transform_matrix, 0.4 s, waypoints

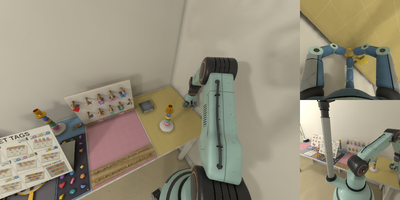R 453 -364 839, -1 -5 -100, 91 41 -3, 20, tips 0 -19 132, 15 9 132, -16 9 132. Base. Head -25 47. Camera 42 176 1562, 62 -29 -73, -42 -91 0
matrix: -0.416 0.909 -0.012 0.453 0.909 0.415 -0.051 -0.364 -0.041 -0.032 -0.999 0.839; gripper: 0.020; thumb: 0.000 -0.019 0.132; index: 0.015 0.009 0.132; middle: -0.016 0.009 0.132
base: 0.000 0.000 0.000
head: -0.436 0.821

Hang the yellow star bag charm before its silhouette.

matrix: -0.146 0.989 0.027 0.469 0.988 0.147 -0.039 -0.305 -0.043 0.021 -0.999 0.887; gripper: 0.006; thumb: 0.000 -0.015 0.130; index: 0.012 0.007 0.131; middle: -0.011 0.006 0.129
head: -0.429 0.820
